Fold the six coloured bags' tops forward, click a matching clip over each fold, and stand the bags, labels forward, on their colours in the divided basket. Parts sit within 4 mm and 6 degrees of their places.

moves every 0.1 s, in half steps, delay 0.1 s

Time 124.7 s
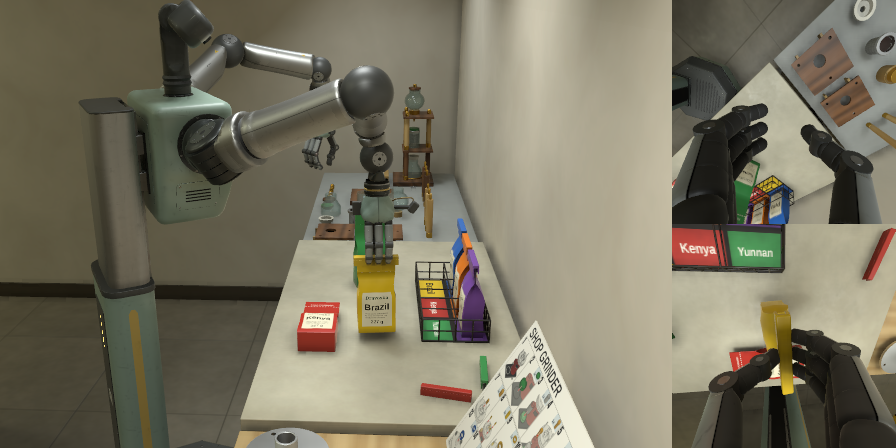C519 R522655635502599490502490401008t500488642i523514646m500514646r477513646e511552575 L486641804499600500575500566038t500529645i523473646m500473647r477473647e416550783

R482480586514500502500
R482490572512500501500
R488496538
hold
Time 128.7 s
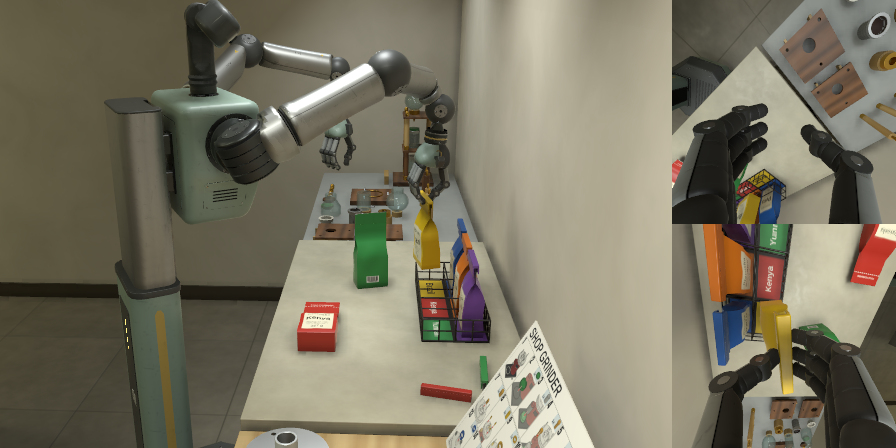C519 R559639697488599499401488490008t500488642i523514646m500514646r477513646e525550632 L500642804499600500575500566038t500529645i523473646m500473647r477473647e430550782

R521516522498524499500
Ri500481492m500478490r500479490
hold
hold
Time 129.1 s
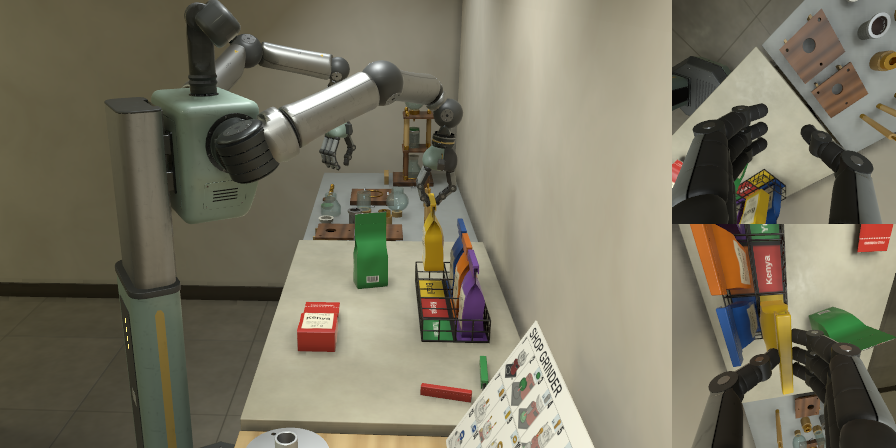C519 R564642702488599499401488506008t500488642i523514646m500514646r477513646e522557645 L500641804500600500575500566038t500529645i523473646m500473647r477473647e430550782

hold
hold
hold
hold
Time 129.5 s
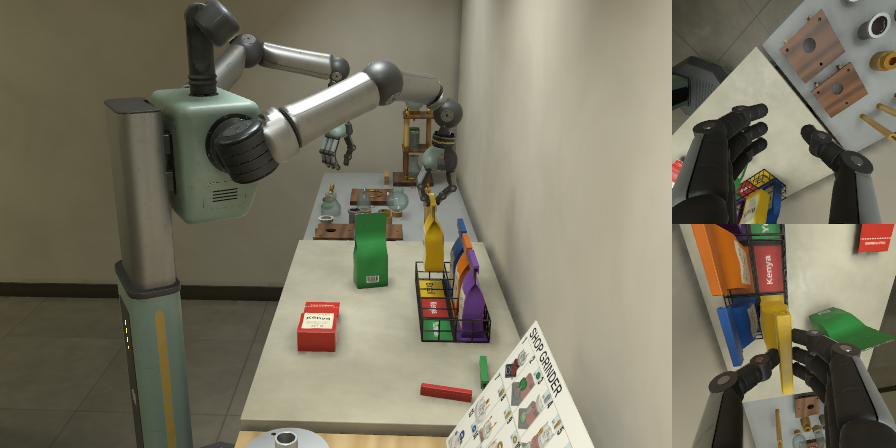C519 R564642702488599499401488505008t500488642i523514646m500514646r477513646e522556644 L500642804500600500575500566038t500529645i523473646m500473647r477473647e430550782

hold
hold
hold
R498498493
hold
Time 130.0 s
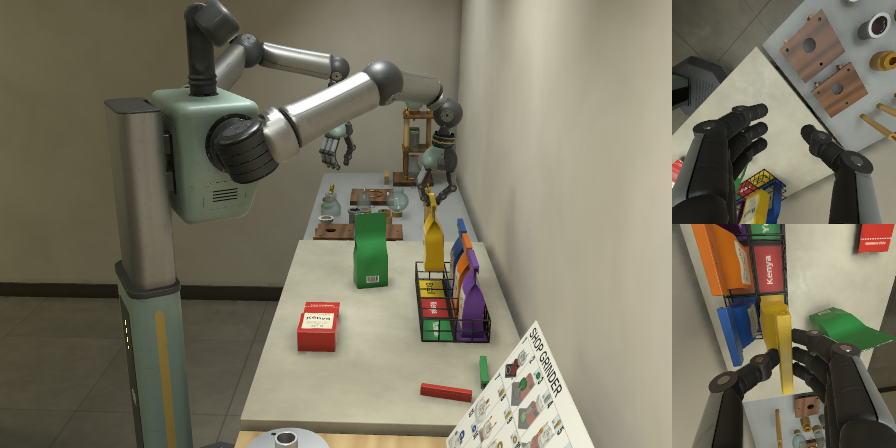C519 R564642702488599499401488505008t500488642i523514646m500514646r477513646e522556644 L500641803500600500575500566038t500529645i523473646m500473647r477473647e430550782

hold
hold
hold
hold
hold
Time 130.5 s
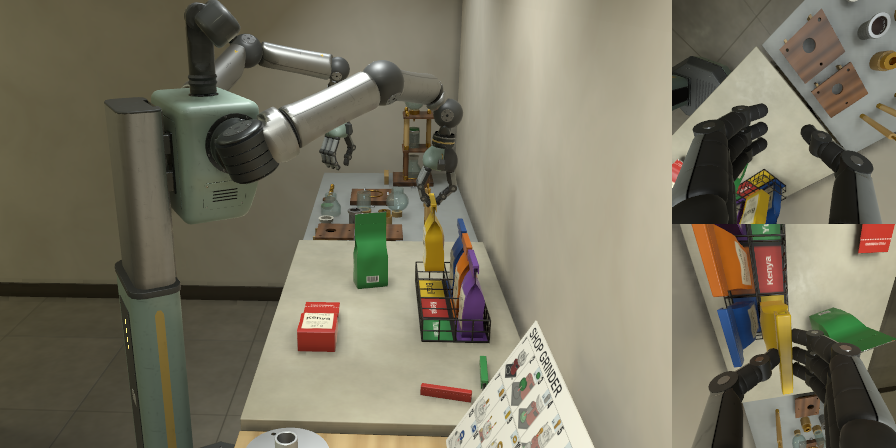C519 R564642701488599499401488505008t500488642i523514646m500514646r477513646e523556644 L500641804500600500575500566038t500529645i523473646m500473647r477473647e430550782

R495514497
R493530496502500499500
R493548496
R495556497
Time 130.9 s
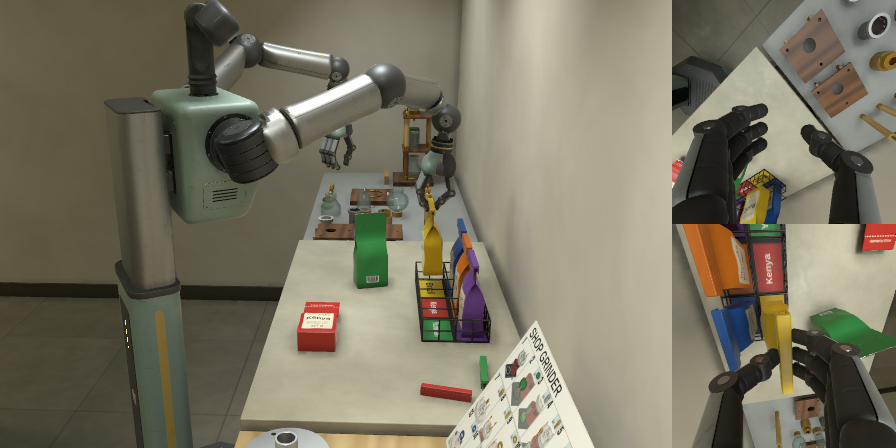C519 R563647702488599500401488505008t500488642i523514646m500514646r477513646e524558643 L500641804500600500575500566038t500529645i523473646m500473647r477473647e430550782

R495556497
R497546497
R499532498
R499520496
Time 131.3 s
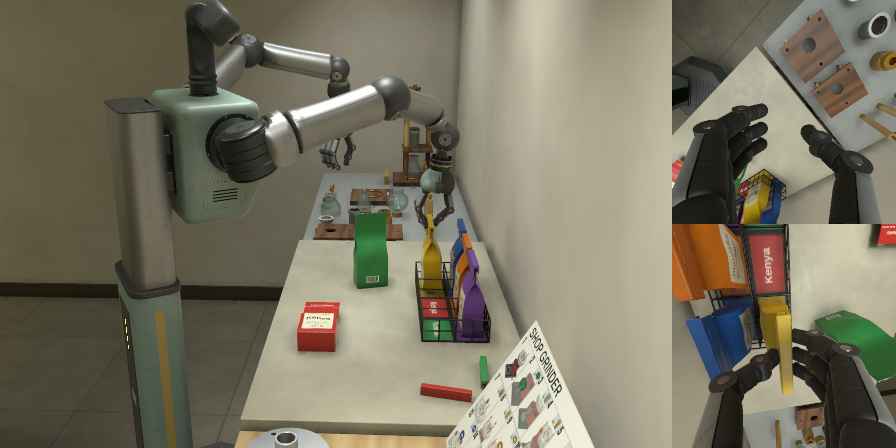C519 R563659702488599500401488505008t500488642i523515646m500514646r477513646e526564642 L500642804499600500575500566038t500529645i523473646m500473647r477473647e430550782

R497508495
hold
R497500495
R499500496
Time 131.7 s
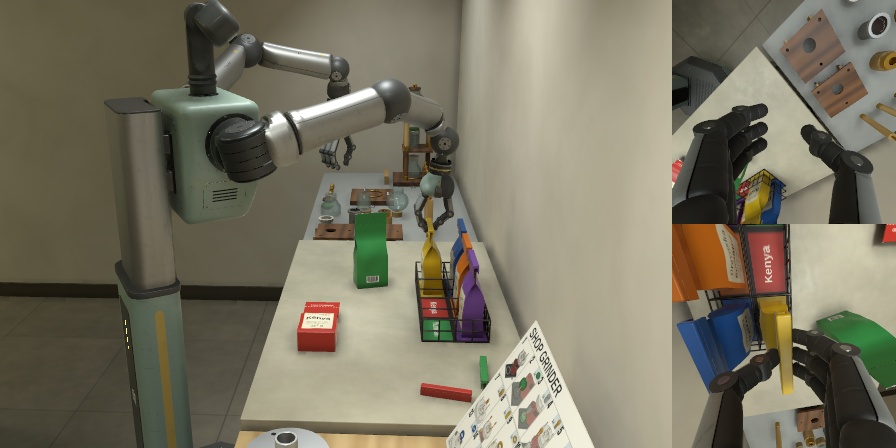C519 R563660702488599500401488505008t500488642i523515646m500514646r477513646e527566642 L500641803500600500575500566038t500529645i523473646m500473647r477473647e430550782

R499502496t500525486i500485494m500483493r500483493
R499502496t500509496i500495498m500494498r500494498
R501504496t500499500i500501500m500501500r500501500
R505504495
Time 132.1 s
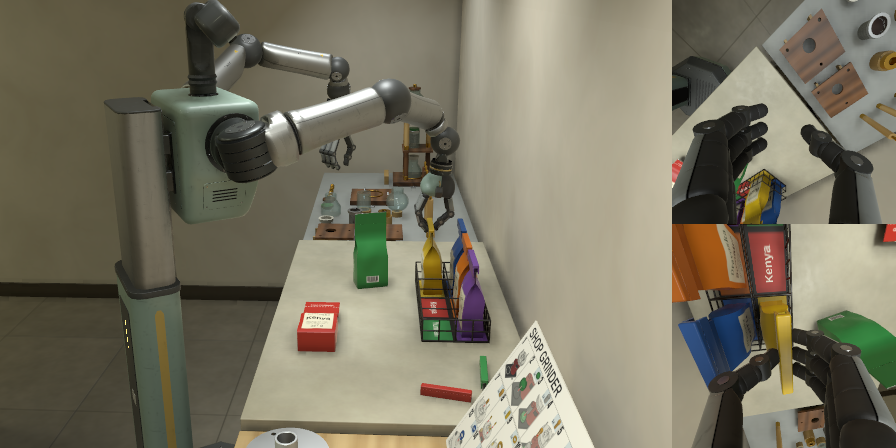C519 R563660702488599500401488505010t500487643i523515646m500514647r477514646e527566642 L500641804500600500575500566038t500529645i523473646m500473647r477473647e430550782

R507504496i500501500m500501500r500501500
Rt500499500
Rt500498500i500503500m500503500r500503500
Rt500492501i500507500m500508500r500508500
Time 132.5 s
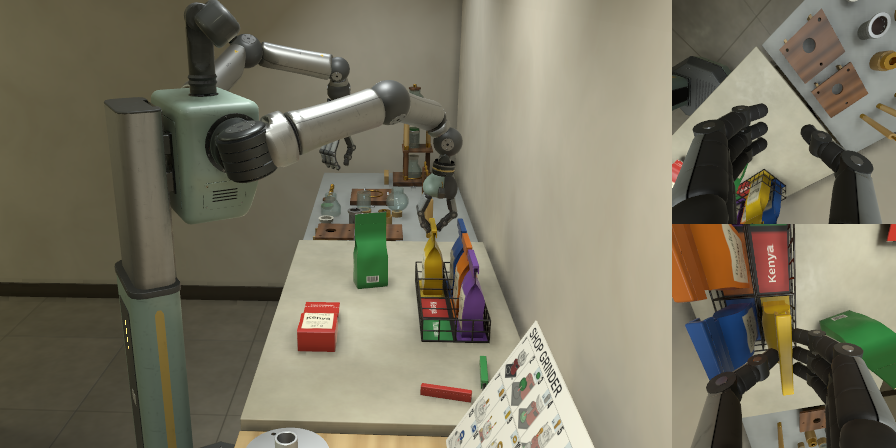C519 R565661702488599500401488505013t500485643i523517646m500516647r477516647e526567643 L500642804499600500575500566038t500529645i523473646m500473647r477473647e430550782

Rt500489502i500506500m500507500r500507500
Rt500492502
hold
R497486495t500496501i500503500m500502500r500503500
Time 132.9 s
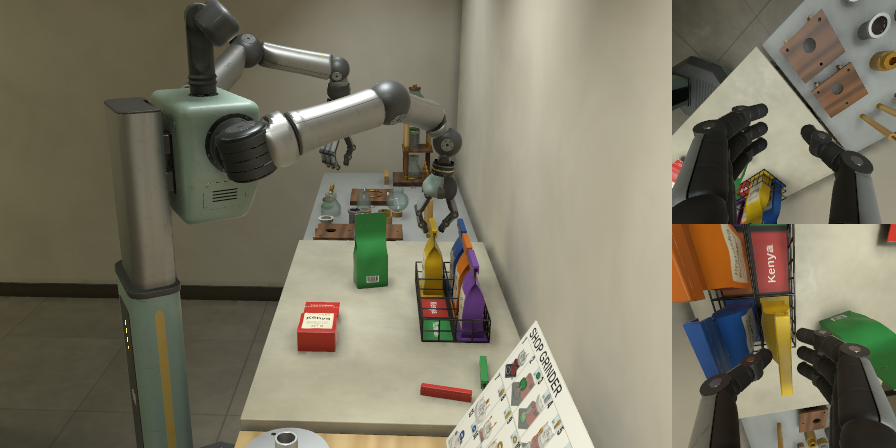C519 R564661702488599500401488505029t500476645i523523646m500523647r477523647e527567643 L500641803500600500575500566038t500529645i523473646m500473647r477473647e430550782

R497464495500502500500t500495500i500504500m500504500r500504500
R485452494498514499500
R463454490497530497500t500497500
R442456485495550497500
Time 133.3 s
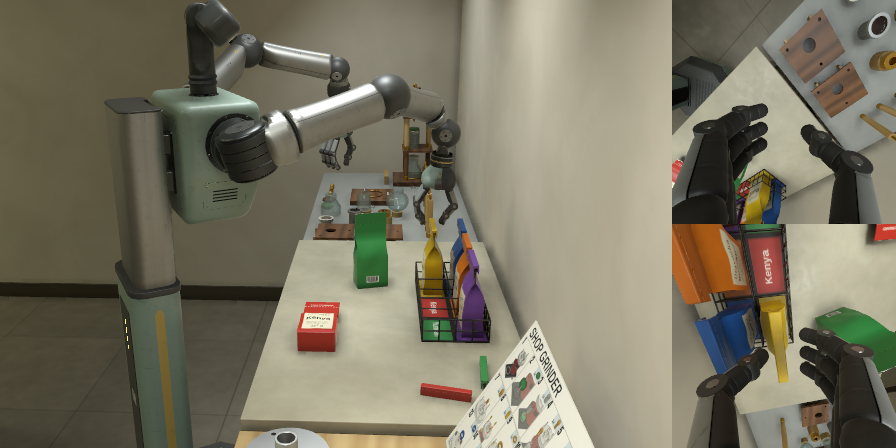C519 R562654701489599500401489512036t500472645i523526646m500526647r477526647e526564642 L500641804500600500575500566038t500529645i523473646m500473647r477473647e430550782

R428452481493572494500e512468447
R420456483491586494500e506466454
R416470489493590494500e504482468
R411486493494592492500e501486482
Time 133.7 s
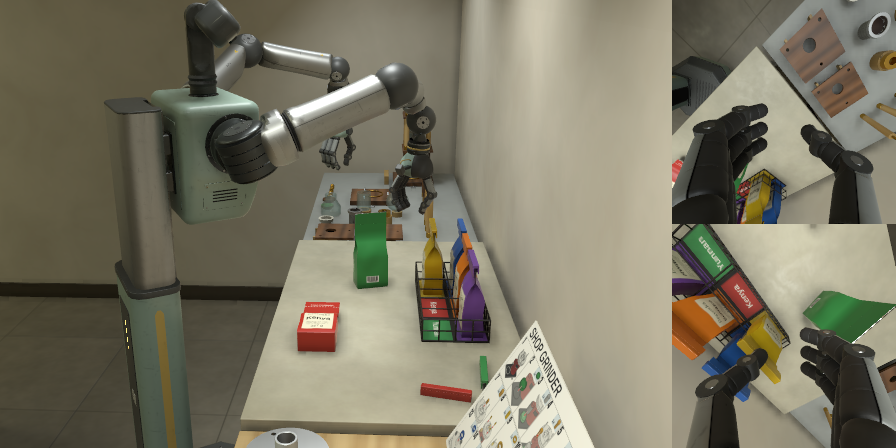C519 R547645699494600500421495561038t500472645i523527646m500527647r477527647e529556630 L500641803500600500575500566038t500529645i523473646m500473647r477473647e430550782

R407504499496590493500e492478498
R413514502497576495500e485470511
R429520502499556498500e487486517
R454514502501536498500
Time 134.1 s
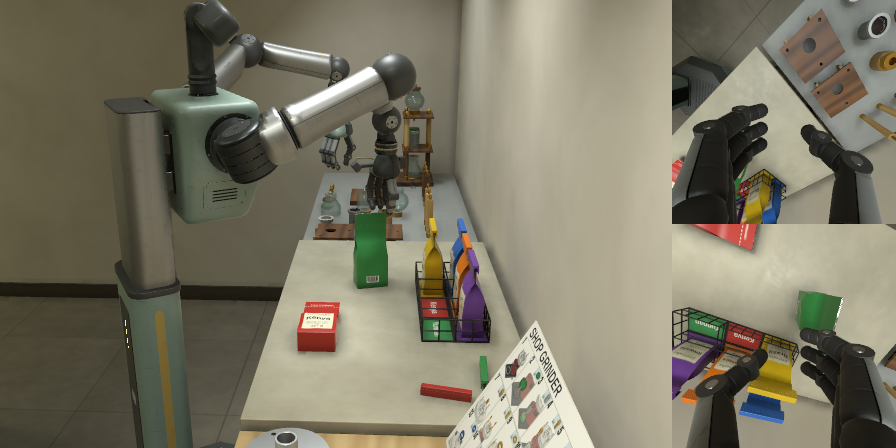C519 R529647699500600499469501595038t500472645i523527646m500527647r477527647e528551628 L500641804500600500575500566038t500529645i523473646m500473647r477473647e430550782

R479506501
hold
R499500496499502502500
hold
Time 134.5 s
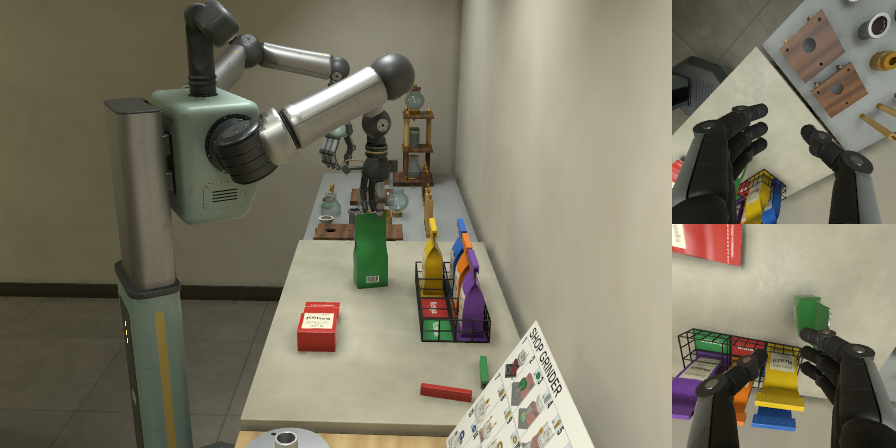C519 R525648700501600500480500598038t500472645i523527646m500527647r477527647e527551629 L500641803499600500575500566038t500529645i523473646m500473647r477473647e431550782

R499498498500500500500
hold
hold
R501498498
hold
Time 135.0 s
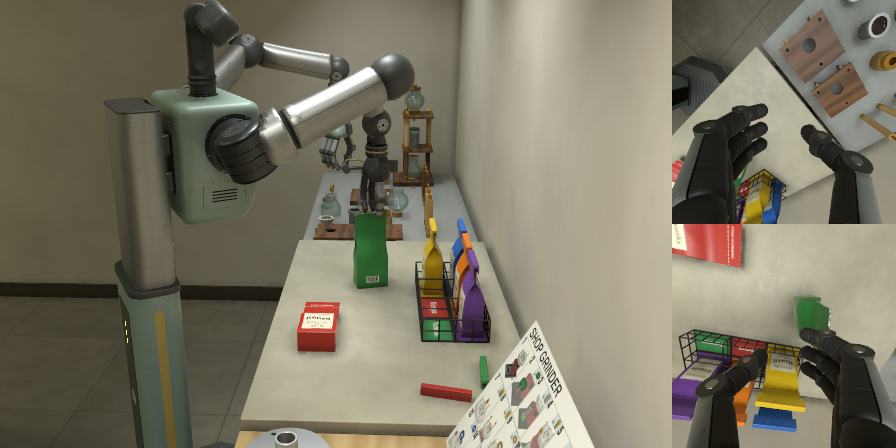C519 R525648700500600500480501598038t500472645i523527646m500527647r477527647e527551629 L500641804500600500575500566038t500529645i523473646m500473647r477473647e430550782

R501500498
hold
R499498498
R498500499
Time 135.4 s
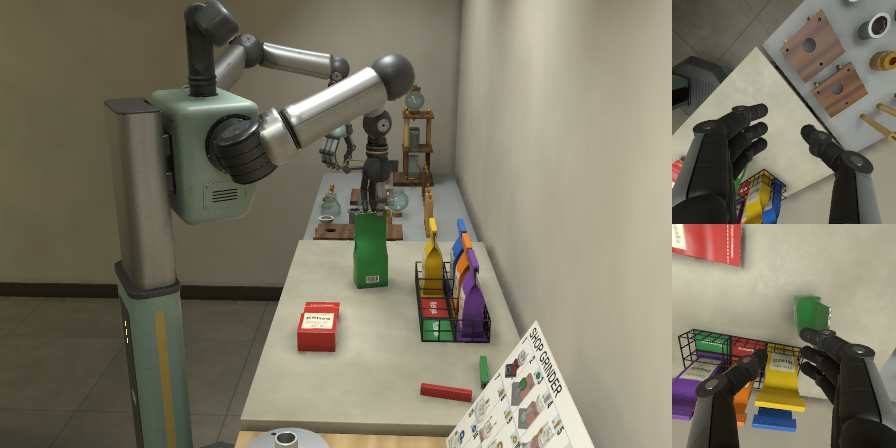C519 R525648700500600500480501598038t500472645i523527646m500527647r477527647e527552629 L500641804500600500575500566038t500529645i523473646m500473647r477473647e430550782

R496514507
R496528515
R494530523
R492524529
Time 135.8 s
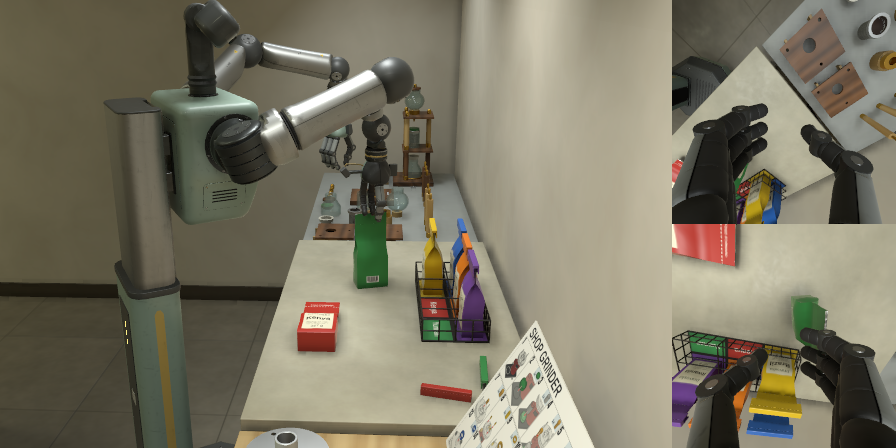C519 R525652703500600499480501598038t500472645i523527646m500527647r477527647e527554632 L500641803500600500575500566038t500529645i523473646m500473647r477473647e430550782

R491518533
R491514535
R491518533
R493524527
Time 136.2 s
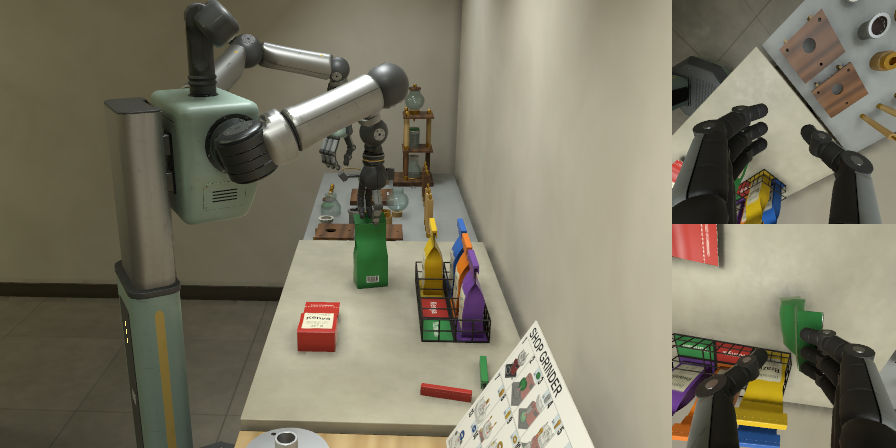C519 R523657710500600499480501598038t500472645i523527646m500527647r477527647e525557640 L500641804500600500575500566038t500529645i523473646m500473647r477473647e430550782

R495532517
R497536505
R500530492
R503526480e508512494
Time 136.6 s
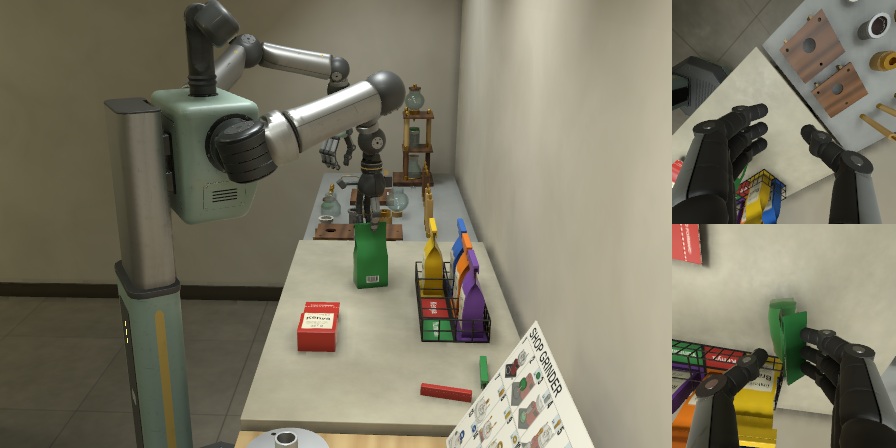C519 R522664714500600499480501598037t500472645i523527646m500527647r477527647e524562645 L500641804500600500575500566038t500529645i523473646m500473647r477473647e430550782

R504516478e507504489
R501508480
R499502487
hold
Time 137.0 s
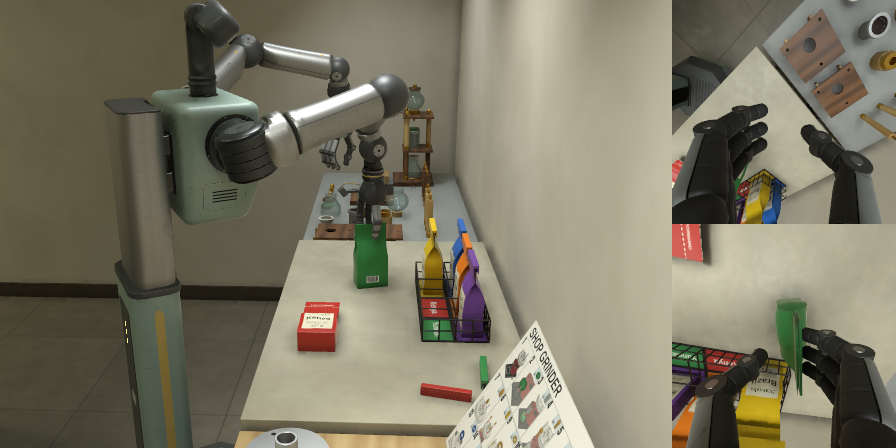C519 R523667710500600500480501598038t500472645i523527646m500527647r477527647e526564643 L500641803500600500575500566038t500529645i523473646m500473647r477473647e430550782

hold
hold
R498472508t500498500i500502500m500502500r500502500
R497444512t500494500i500505500m500505500r500505500
R501430488500502500500t500493500i500507500m500507500r500507500
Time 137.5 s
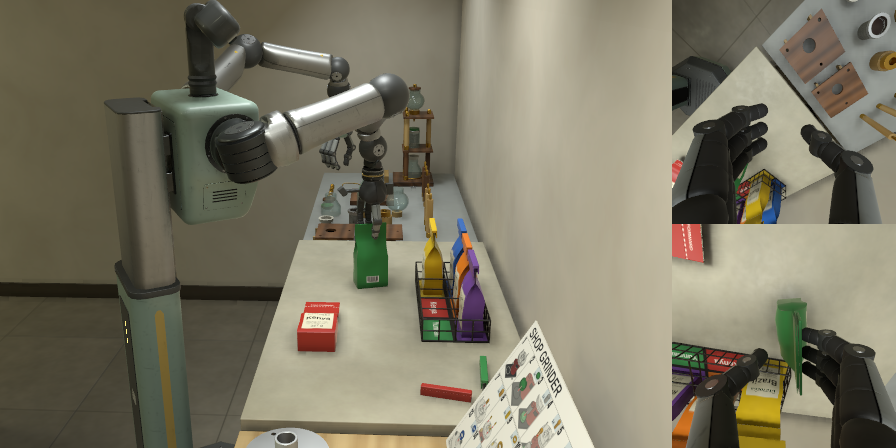C519 R523665711500600500480500598038t500471645i523527646m500527647r477527647e525563643 L500641804499600500575500566038t500529645i523473646m500473647r477473647e430550782

R506434452500506500500
R518440414500518500500e521460419
R524448391500528500500e525466397
R528458375500538500500e518462385
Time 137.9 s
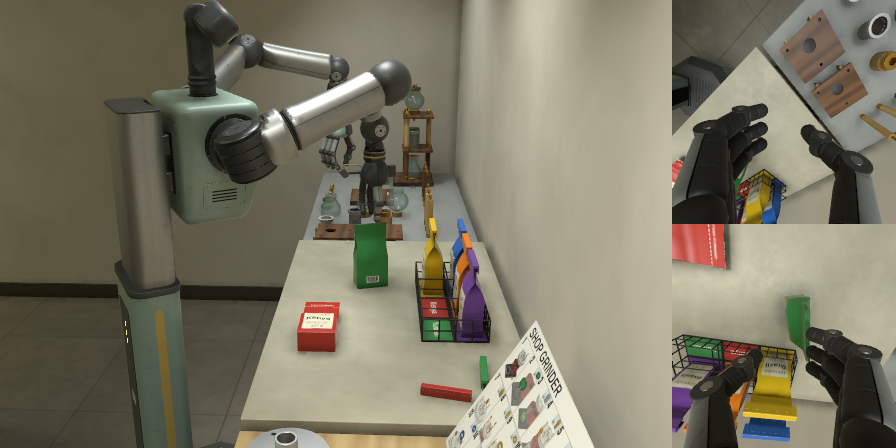C519 R525652703501600500486500599050t500466645i523533646m500534647r477533647e527554632 L500641804500600500575500566038t500529645i523473646m500473647r477473647e430550782

R529468371500542500500e510466383
R529478371498544499500e506482382
R529486373498546499500e503502383
R529498373500550500500e500516380
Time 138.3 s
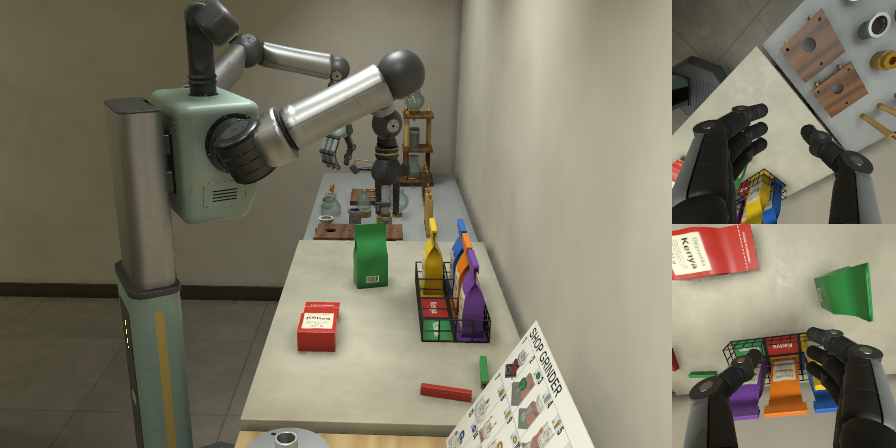C519 R531644676501600500516500599051t500465645i523534646m500534647r477534647e530548606 L500641803500600500575500566038t500529645i523473646m500473647r477473647e431550782

R531510374500554500500e495522385
R535524375501556498500e489532390
R535538381499556498500e486540401
R537552390498558499500e486548412
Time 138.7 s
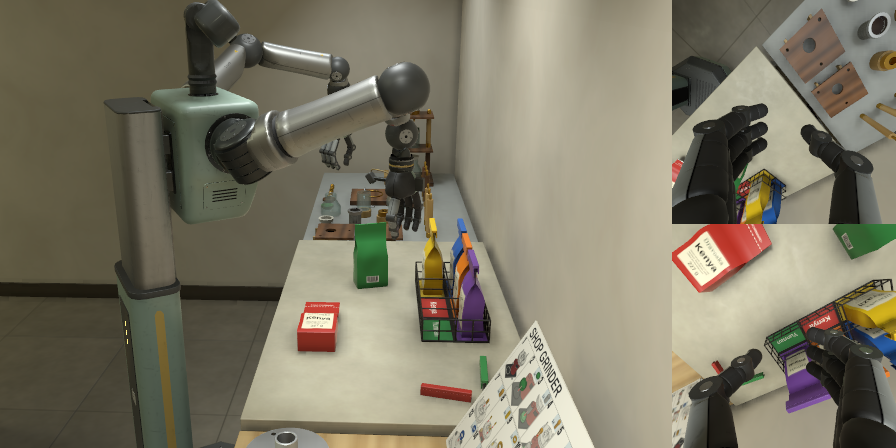C519 R538646649502600500553499585051t500465645i523534646m500534647r477534647e529552579 L500641803500600500575500566038t500529645i523473646m500473647r477473647e431550782

R542562395501560498500e483554421
R546568404501558498500
R551572408501558498500
R556572413501554498500
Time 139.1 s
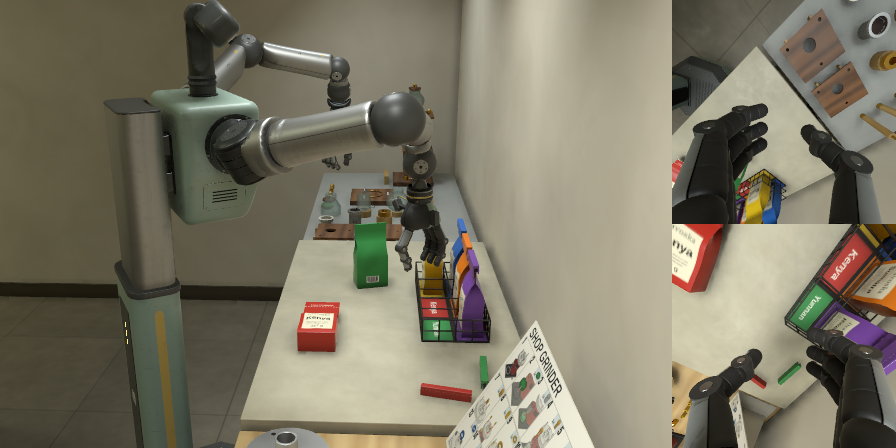C519 R547660626502600500584498554051t500465645i523534646m500534647r477534647e525564560 L500641803500600500575500566038t500529645i523473646m500473647r477473647e431550782

R561572410501554498500
R566568412501550496500
R570566413501548496500
R572564415501544496500e498546491
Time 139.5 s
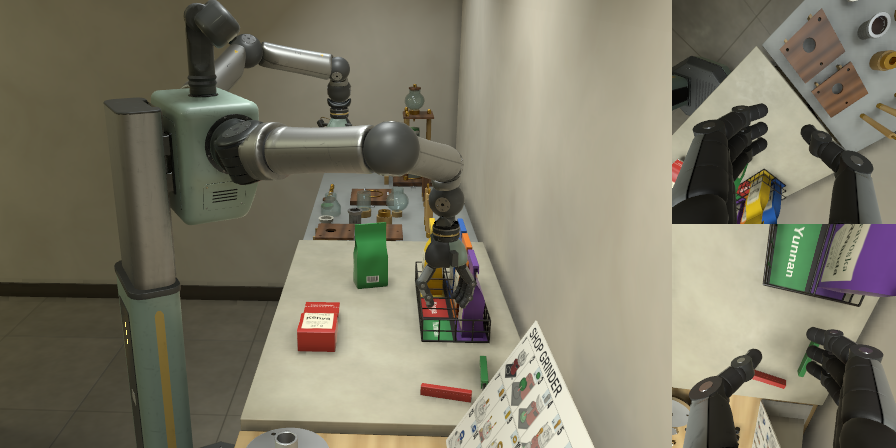C519 R560675607503600499598497517051t500465645i523534646m500534647r477534647e521574551 L500641803500600500575500566038t500529645i523473646m500473647r477473647e431550782

R567558424501538498500e504542499
R556552436501530498500e507538504
R540538457501518496500e507528506
R520522478501510498500
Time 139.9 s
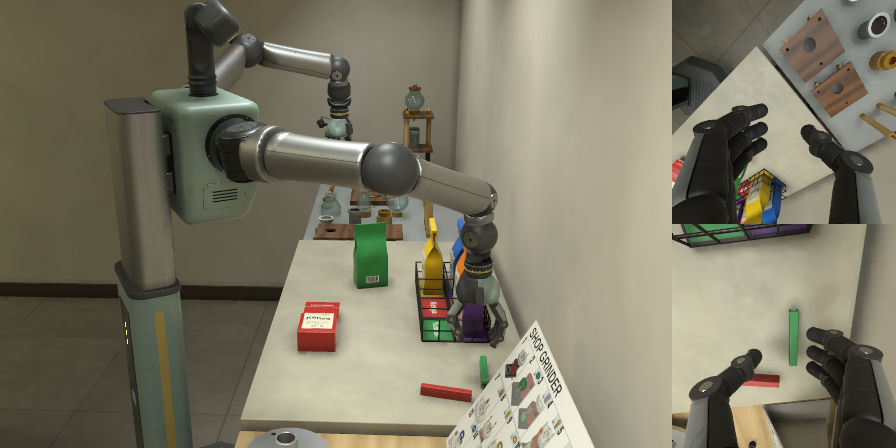C519 R575688590503600499599497488051t500465645i523534646m500534647r477534647e521583550 L501641803500600500575500566038t500529645i523473646m500473647r477473647e431550782

R505504495
hold
hold
R498498501
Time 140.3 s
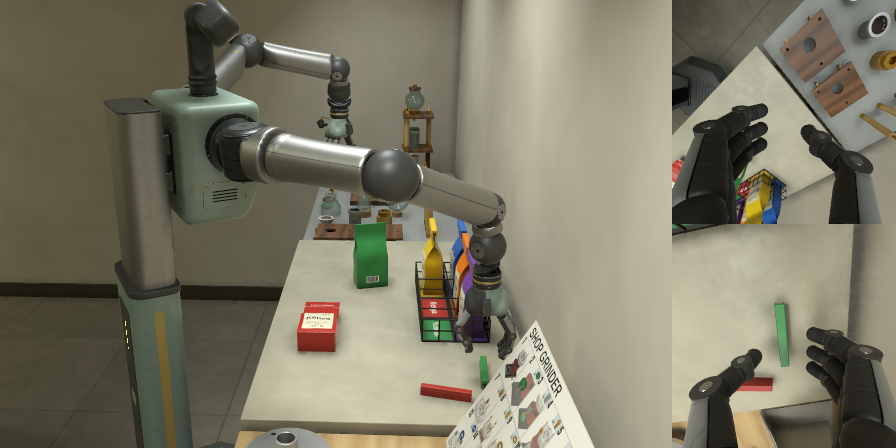C519 R578692587504600499599496484051t500465645i523534646m500534647r477534647e521585550 L500641803499600500575500566038t500529645i523473646m500473647r477473647e431550782

hold
R497498503
R497498503
R497498503
hold
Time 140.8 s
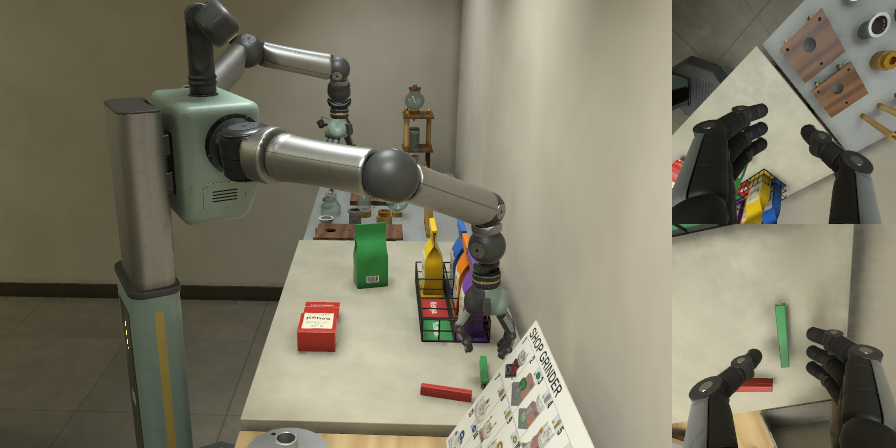C519 R578692588504600499599496484051t500465645i523534646m500534647r477534647e521585550 L500641803499600500575500566038t500529645i523473646m500473647r477473647e431550782

hold
hold
R496520499t500503500i500497500m500496500r500496500
R498542501t500507500i500493500m500493500r500493500
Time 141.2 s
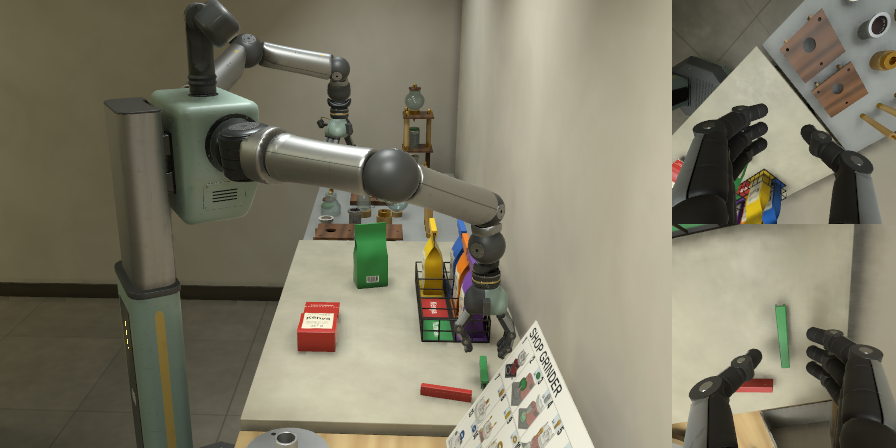C519 R578692588504600499599496484051t500465645i523534646m500534647r477534647e521585551 L500641803499600500575500566038t500529645i523473646m500473647r477473647e431550782

R498550501t500510500i500490500m500490500r500490500
R498544499t500512500i500489500m500489500r500489500
R498532499t500512500i500489500m500488500r500488500
R498518499t500512500i500489500m500488500r500488500
